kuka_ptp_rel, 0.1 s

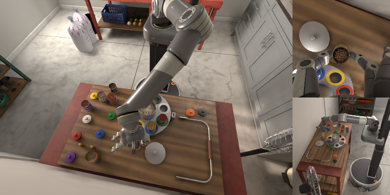R joints -32 71 -52 80 57 61 12, 758 38 93, 20 8 -98, 37 -93 0, 45, tips 0 -36 176, 30 120 161, 0 32 177, -30 121 160. Torso joints 887. Base. Camera 872 148 834, -48 -16 -87, -29 96 -2

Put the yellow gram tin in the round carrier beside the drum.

PTP_REL {A1 0.03, A2 -0.08, A3 -0.03, A4 0.00, A5 -0.09, A6 0.07, A7 -0.02}
GRIP(28.2)
SET_thumb({thumb_x 0.0, thumb_y 7.0, thumb_z -2.6})
SET_index({index_x 0.0, index_y -4.3, index_z 3.3})
SET_middle({middle_x 0.0, middle_y -10.0, middle_z -5.4})
SET_ring({ring_x 0.0, ring_y -3.2, ring_z 2.6})
